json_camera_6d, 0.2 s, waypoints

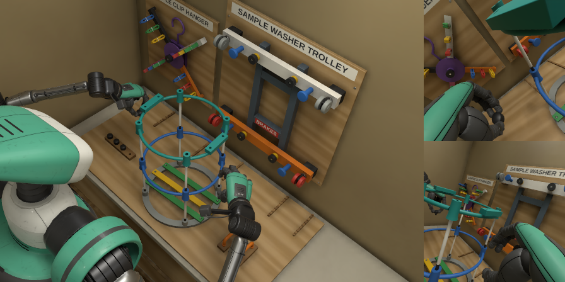R 30 126 1322, -31 9 95, 22 -96 16, 36, tips 15 22 124, 24 72 125, 7 72 125, -10 40 66, -21 39 59. L -250 -103 1589, 7 60 79, -76 55 -35, 13, tips 16 -32 124, 24 -59 125, 5 -60 125, -10 -43 56, -22 -42 51. Base. Camera 2204, 6 -66 -75
{"right": {"position": [0.030, 0.126, 1.322], "rotation": [-0.925, -0.259, -0.277, 0.221, -0.962, 0.162], "gripper": 0.036, "thumb": [0.015, 0.022, 0.124], "index": [0.024, 0.072, 0.125], "middle": [0.007, 0.072, 0.125], "ring": [-0.010, 0.040, 0.066], "little": [-0.021, 0.039, 0.059]}, "left": {"position": [-0.250, -0.103, 1.589], "rotation": [0.650, 0.574, -0.498, -0.757, 0.552, -0.350], "gripper": 0.013, "thumb": [0.016, -0.032, 0.124], "index": [0.024, -0.059, 0.125], "middle": [0.005, -0.060, 0.125], "ring": [-0.010, -0.043, 0.056], "little": [-0.022, -0.042, 0.051]}, "base": [0.000, 0.000, 0.000]}

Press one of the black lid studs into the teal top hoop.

{"right": {"position": [0.030, 0.126, 1.322], "rotation": [-0.925, -0.259, -0.277, 0.221, -0.962, 0.162], "gripper": 0.035, "thumb": [0.015, 0.022, 0.124], "index": [0.024, 0.072, 0.125], "middle": [0.007, 0.072, 0.125], "ring": [-0.010, 0.040, 0.066], "little": [-0.021, 0.039, 0.058]}, "left": {"position": [-0.222, -0.141, 1.552], "rotation": [0.596, 0.606, -0.527, -0.800, 0.509, -0.318], "gripper": 0.000, "thumb": [0.016, -0.050, 0.118], "index": [0.022, -0.052, 0.123], "middle": [0.006, -0.050, 0.121], "ring": [-0.011, -0.043, 0.056], "little": [-0.022, -0.042, 0.051]}, "base": [0.000, 0.000, 0.000]}
